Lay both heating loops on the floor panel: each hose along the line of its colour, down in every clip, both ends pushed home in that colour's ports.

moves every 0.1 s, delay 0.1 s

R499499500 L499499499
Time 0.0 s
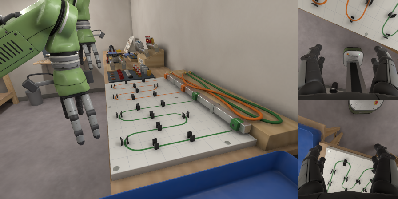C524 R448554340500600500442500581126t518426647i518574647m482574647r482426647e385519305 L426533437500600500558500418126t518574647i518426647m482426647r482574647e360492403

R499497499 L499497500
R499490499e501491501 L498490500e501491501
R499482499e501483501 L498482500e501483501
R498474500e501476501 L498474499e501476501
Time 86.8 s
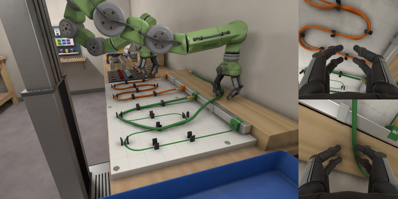C524 R580568415500600501437500578035t518475646i518526647m482527646r482475646e503507403 L495554467500600500586500551024t519520647i518480646m482480647r482520647e424518484

R494500503499495500500m500503502
R491498504499492500500m500504502
R490493503500492500500
R489487500500494500500i500499500m500502501
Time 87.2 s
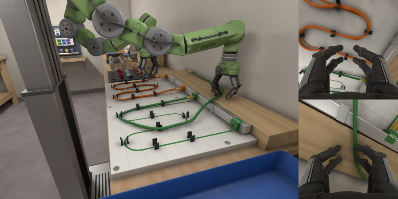C524 R577567417500600500430500572035t518475646i518526647m482528648r482475646e501508403 L495555467500600500586500551024t519520647i518480646m482480647r482520647e424518484

R485483493500498500500t500504500i500495500m500493499r500505500
R477486483500502500500m500491498
R467492472501506499500t500504500i500495500m500492499
R459497463501508499500t500501500i500497499m500495498r500503499
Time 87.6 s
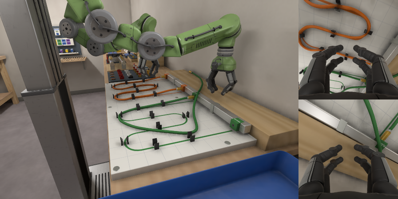C524 R571562413501600501430500572027t518478646i518522647m482522647r482479646e496511401 L495555467500600500586500551024t519520647i518480646m482480647r482520647e424518484

R454500459501509499500t500507498i500489496m500488496r500511497
R453501458501510500500t500502500i500496499m500496499r500503499
R453503458501510500500t500507498i500489497m500489497r500510497
R454503459501510500500t500498501i500505502m500505502r500496502
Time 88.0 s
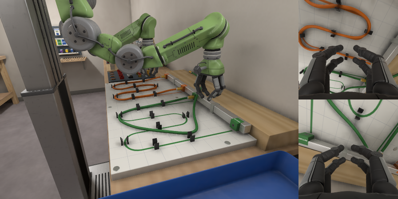C524 R550562394504600503442500581015t518483645i518514645m482513645r482486645e474523392 L495554467500600500586500551024t519520647i518480646m482480647r482520647e424518484

R456504460501509501500
R459505462500509502500
R466505470500507503500i500503501
R476505480500505504500
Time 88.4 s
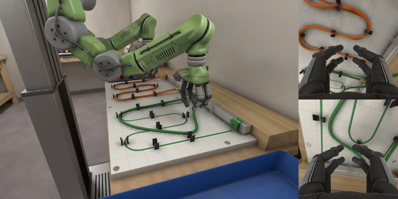C524 R534563381504600504451499587021t518481646i518518646m482518646r482482647e461526389 L495554467500600500586500551024t519520647i518480646m482480647r482520647e424518484

R487503489500503504500r500499500
R495502495500501503500
hold
hold
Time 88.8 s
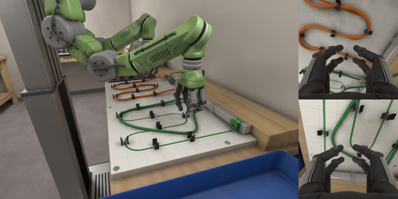C524 R530565377500600504454496589022t518481646i518519646m482518646r482481647e458525388 L495555467500600500586500551024t519520647i518480646m482480647r482520647e424518484

R498499500500501500500e498494500 Le500501500
R497501494500506500500
R497503487499513500500
R497506477498522500500
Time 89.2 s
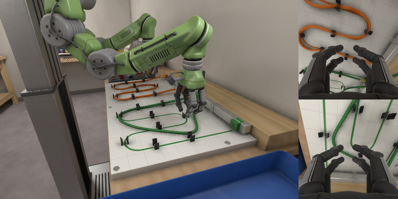C524 R529566374500600504462496593022t518481646i518519646m482519646r482481647e457525388 L495555467500600500586500551024t519520647i518480646m482480647r482520647e424518484

R496507470497529500500
R496507472497526500500
R497504480498519500500
R498501490499510500500
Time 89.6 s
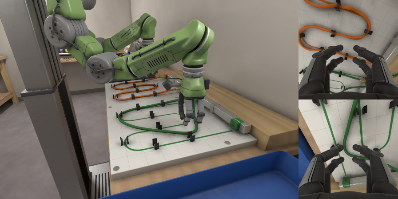C524 R528568363500600501497499600022t518481646i518519646m482519646r482481647e457527386 L495554467500600500586500551024t519520647i518480646m482480647r482520647e424518484

R498500498499503500500
hold
R499499501
R499500500
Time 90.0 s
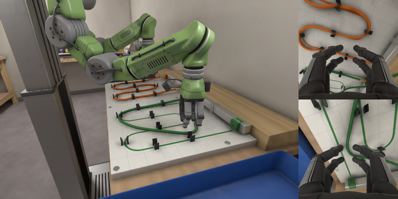C524 R528569363500600500499500600022t518481646i518519646m482519646r482481647e457527386 L495554467500600500586500551024t519520647i518480646m482480647r482520647e424518484

R499505500
R498512501
R498517501500501500500
R498520501t500502500i500497500m500498500r500503500
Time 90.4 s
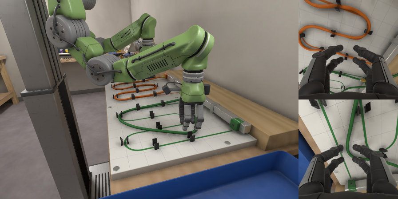C524 R527572363500600500499500600022t518481646i518519646m482519646r482481647e457528386 L495554467500600500586500551024t519520647i518480646m482480647r482520647e424518484

R499517501t500504500i500495500m500496500r500505500
R499511500m500496500r500505500
R499504500t500504500i500495500m500496500r500505500
Rt500504500i500495500m500496500r500505500
